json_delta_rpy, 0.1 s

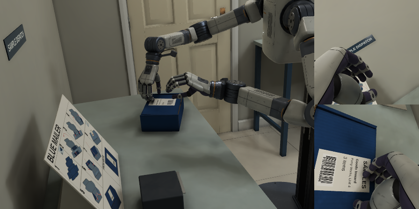R 604 -54 897, -12 -20 -97, 52 82 -24, 46, tips 15 16 125, 21 77 125, 4 78 125, -12 78 122, -27 80 109. L 523 195 1000, 88 -11 -47, -47 6 -88, 22, tips 15 -28 124, 21 -65 125, 4 -65 125, -13 -65 121, -28 -68 110. Base. Camera 514 1348 1440, 6 -92 -39, -100 -2 -9

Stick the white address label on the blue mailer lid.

{"right": {"position": {"x": -1.1, "y": -4.7, "z": 15.4}, "grip": 0.79, "thumb": {"thumb_x": 0.0, "thumb_y": -1.0, "thumb_z": -0.5}, "index": {"index_x": -0.4, "index_y": 1.5, "index_z": -0.3}, "middle": {"middle_x": 0.0, "middle_y": 1.0, "middle_z": 0.1}, "ring": {"ring_x": 0.0, "ring_y": 1.0, "ring_z": 0.0}}, "left": {"grip": 0.71, "thumb": {"thumb_x": 0.0, "thumb_y": 6.6, "thumb_z": 0.1}, "index": {"index_x": 0.0, "index_y": -6.3, "index_z": 0.1}, "middle": {"middle_x": 0.0, "middle_y": -6.0, "middle_z": 0.0}, "ring": {"ring_x": 0.0, "ring_y": -7.6, "ring_z": 0.1}, "little": {"little_x": -0.6, "little_y": -6.3, "little_z": -0.4}}}
